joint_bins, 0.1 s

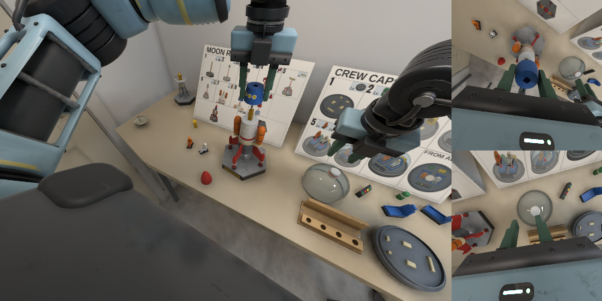R joints 137 28 -96 102 -90 84 -107, 541 -97 159, 26 1 -97, 1 -100 0, 35. L joints 143 29 -89 88 110 -103 79, 522 143 263, 0 0 -100, 32 -95 0, 44. Torso joints 365. Base. Camera 197 37 443, 57 32 -75, 49 -87 0

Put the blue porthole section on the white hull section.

128 128 128 128 128 128 128 81 128 128 128 128 128 128 128 90 128 128 128 128
